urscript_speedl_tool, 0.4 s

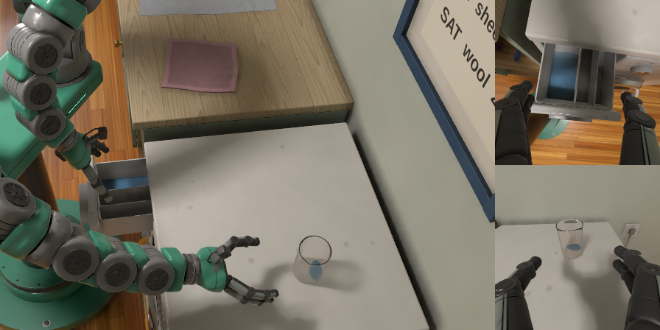R 130 1088 569, 91 34 23, 24 0 -97, 109, tips 0 -64 146, 12 62 147, -12 62 147. L -233 1149 832, 44 89 9, 27 -4 -96, 126, tips 0 75 146, 12 -74 147, -12 -74 147. Camera 2031, 7 79 61, 100 -9 0

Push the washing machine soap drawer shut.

speedl(in_tool([-0.011, 0.036, -0.261, -0.34, 0.00, 0.12]), a=5) # right
rq_move(35) # right
set_thumb([0.000, 0.000, 0.000]) # right
set_index([0.000, 0.000, 0.000]) # right
set_middle([0.000, 0.000, 0.000]) # right
speedl(in_tool([-0.169, -0.018, 0.012, 0.02, -0.02, -0.05]), a=5) # left
rq_move(0) # left
set_thumb([0.000, 0.000, 0.000]) # left
set_index([0.000, 0.000, 0.000]) # left
set_middle([0.000, 0.000, 0.000]) # left
